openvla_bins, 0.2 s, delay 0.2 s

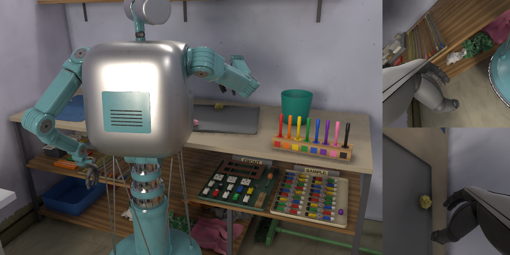R 209 -199 1991, 28 81 52, -59 -28 76, 65, tips 15 6 124, 24 87 125, 6 87 126. L -480 276 1728, -1 99 13, -20 13 -97, 46, tips 15 -16 124, 21 -77 125, 4 -77 125. Base. Camera 1456, -4 -92 -38

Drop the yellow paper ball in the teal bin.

114 138 142 128 110 122 174 128 128 128 128 128 128 128 128 128 128 128 128 128 128 128 123 128 128 128 128 128 128 128 128 128 128 128 128
